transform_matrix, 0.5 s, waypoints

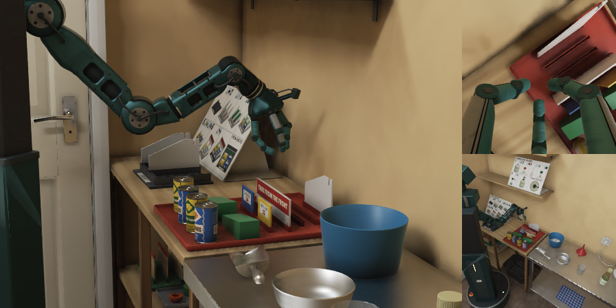R 464 -461 161, 6 -37 -93, -96 23 -15, 31, tips 0 -24 152, 20 12 152, -21 12 152. Base. Camera -1314 -1400 587, 83 51 -22, 52 -85 1
matrix: -0.266 -0.962 0.062 0.464 -0.902 0.225 -0.367 -0.461 0.340 -0.154 -0.928 0.161; gripper: 0.031; thumb: 0.000 -0.024 0.152; index: 0.020 0.012 0.152; middle: -0.021 0.012 0.152
base: 0.000 0.000 0.000

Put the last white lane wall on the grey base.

matrix: -0.575 -0.818 -0.020 0.426 -0.743 0.532 -0.406 -0.585 0.343 -0.219 -0.914 0.145; thumb: 0.000 -0.024 0.153; index: 0.020 0.011 0.152
